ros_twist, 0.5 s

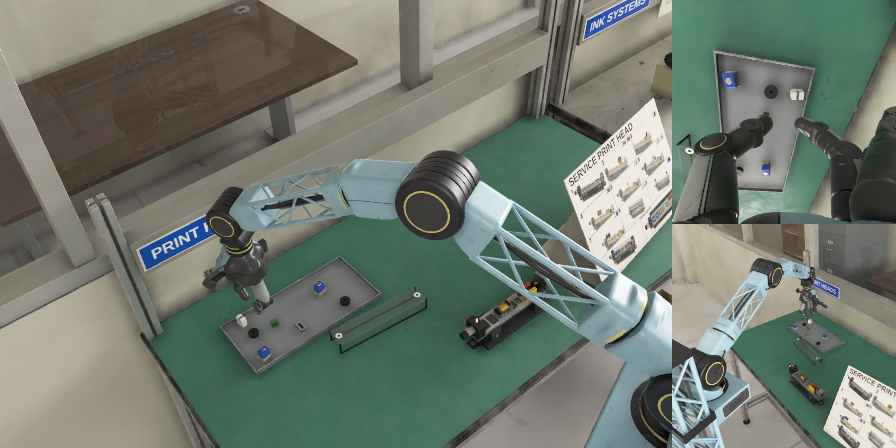R 944 114 95, 5 -1 -100, 98 -21 5, 29, tips 0 -27 176, 30 125 157, 0 25 178, -30 123 159. Base. Camera 107 789 1279, 47 -56 -68, -81 -57 -8

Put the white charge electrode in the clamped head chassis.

twist: {linear: {x: 0.051, y: 0.034, z: -0.055}, angular: {x: -0.01, y: 0.03, z: 0.02}}
gripper: {position: 0.029}
thumb: {thumb_x: 0.000, thumb_y: 0.000, thumb_z: 0.000}
index: {index_x: 0.000, index_y: 0.000, index_z: 0.000}
middle: {middle_x: 0.000, middle_y: 0.000, middle_z: 0.000}
ring: {ring_x: 0.000, ring_y: 0.000, ring_z: 0.000}
cmd_vel: {linear: {x: 0.000, y: 0.000}, angular: {z: 0.000}}
